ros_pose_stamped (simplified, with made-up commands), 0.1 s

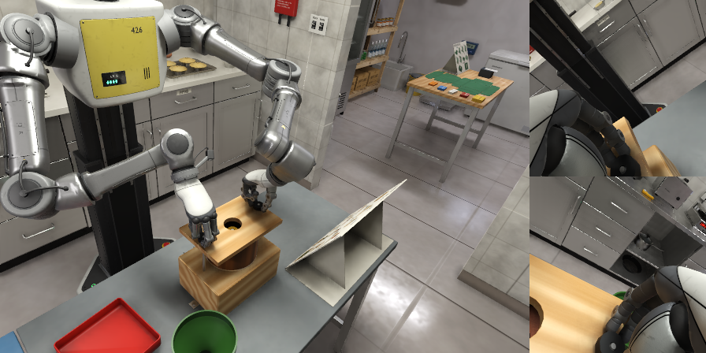R 599 -83 255, 0 0 -100, 98 -21 0, 26, tips 15 30 135, 26 74 136, 7 72 136, -11 44 71. L 602 116 254, 0 0 -100, 100 4 0, 27, tips 15 -29 134, 26 -73 136, 6 -71 135, -11 -43 71. Base. Camera 1099 -468 865, -53 64 -56, 72 69 10
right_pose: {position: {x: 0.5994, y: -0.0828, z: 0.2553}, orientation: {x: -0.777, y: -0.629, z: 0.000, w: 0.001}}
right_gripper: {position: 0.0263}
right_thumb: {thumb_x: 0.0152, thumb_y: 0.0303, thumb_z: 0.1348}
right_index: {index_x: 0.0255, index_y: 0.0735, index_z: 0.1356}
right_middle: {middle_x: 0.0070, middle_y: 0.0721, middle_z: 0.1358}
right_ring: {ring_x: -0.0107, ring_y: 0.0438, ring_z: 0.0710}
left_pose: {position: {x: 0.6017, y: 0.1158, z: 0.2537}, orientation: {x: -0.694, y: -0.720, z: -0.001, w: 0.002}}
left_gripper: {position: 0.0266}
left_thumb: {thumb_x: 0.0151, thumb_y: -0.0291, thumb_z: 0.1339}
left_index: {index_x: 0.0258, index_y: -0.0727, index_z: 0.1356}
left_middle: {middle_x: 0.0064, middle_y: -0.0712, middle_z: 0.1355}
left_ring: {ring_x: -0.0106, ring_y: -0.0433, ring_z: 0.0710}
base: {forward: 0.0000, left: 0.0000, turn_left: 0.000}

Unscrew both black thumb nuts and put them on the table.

right_pose: {position: {x: 0.5998, y: -0.0829, z: 0.2544}, orientation: {x: -0.689, y: -0.725, z: 0.001, w: 0.001}}
right_gripper: {position: 0.0088}
right_thumb: {thumb_x: 0.0172, thumb_y: 0.0553, thumb_z: 0.1258}
right_index: {index_x: 0.0245, index_y: 0.0605, index_z: 0.1316}
right_middle: {middle_x: 0.0060, middle_y: 0.0601, middle_z: 0.1308}
right_ring: {ring_x: -0.0107, ring_y: 0.0438, ring_z: 0.0680}
left_pose: {position: {x: 0.6021, y: 0.1165, z: 0.2537}, orientation: {x: -0.597, y: -0.802, z: 0.000, w: 0.003}}
left_gripper: {position: 0.0097}
left_thumb: {thumb_x: 0.0160, thumb_y: -0.0461, thumb_z: 0.1289}
left_index: {index_x: 0.0248, index_y: -0.0627, index_z: 0.1326}
left_middle: {middle_x: 0.0064, middle_y: -0.0642, middle_z: 0.1315}
left_ring: {ring_x: -0.0106, ring_y: -0.0433, ring_z: 0.0690}
